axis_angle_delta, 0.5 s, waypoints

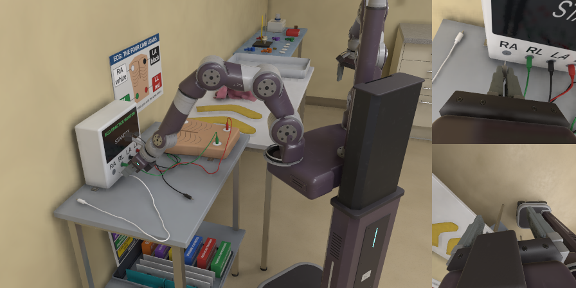R 339 -451 211, 9 -9 -99, -98 -16 -8, 94. L 412 600 63, 56 44 -70, 62 -79 0, 11. Base. Camera -763 978 805, 74 -48 -47, -54 -84 -1

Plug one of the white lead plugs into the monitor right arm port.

right position: -0.1 0.0 0.0; rotation: 0.94 -0.27 -0.19 0.1
left position: 0.5 0.4 0.2; rotation: 0.28 -0.96 0.06 0.2; gripper: 0.0
base: 0.0 0.0 0.0
